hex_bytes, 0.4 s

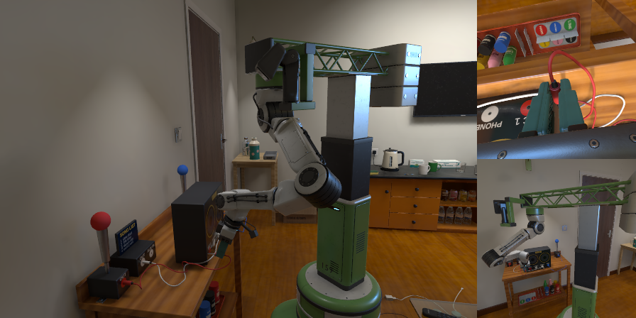R -83 547 957, -36 93 6, -18 0 -98, 12. Base. Camera 1376, -1 20 98, 100 3 0

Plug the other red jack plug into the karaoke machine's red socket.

82F5C08C9800800800FF1800800800
